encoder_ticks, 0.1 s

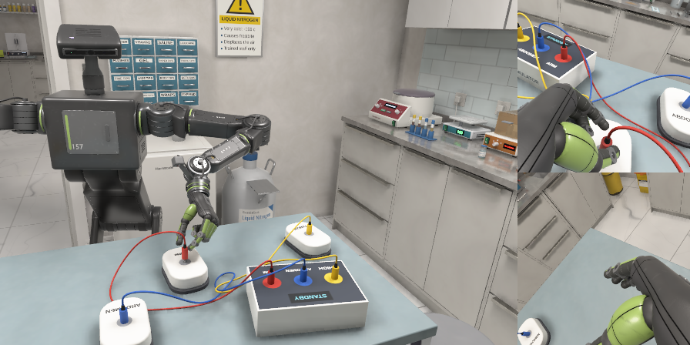R joints 103 55 -62 123 -104 91 -42, 468 -153 365, 43 69 -58, 66 -68 -32, 96, tips 15 -12 123, 21 106 124, 4 106 125, -13 107 122, -28 104 102. L joints 72 83 -88 126 23 -51 136, 499 329 99, 55 -47 -70, -65 -76 0, 11, tips 15 -28 125, 15 -66 126, 6 -43 74, -10 -41 66, -21 -39 60. Torso joints 408. Base. Camera 1367 416 608, -93 9 -35, 9 100 3
3224,2672,1339,3443,868,3083,1568,96,15,-12,123,21,106,124,4,106,125,-13,107,122,-28,104,102,2867,2990,1047,3479,2314,1472,3595,11,15,-28,125,15,-66,126,6,-43,74,-10,-41,66,-21,-39,60,408,0,0,2048

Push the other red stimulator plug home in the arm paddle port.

3224,2672,1339,3443,868,3083,1569,96,15,-12,123,21,106,124,4,106,125,-13,107,122,-28,104,102,2867,2990,1047,3478,2314,1472,3596,2,15,-34,125,16,-59,126,6,-43,74,-10,-41,66,-21,-39,60,408,0,0,2048
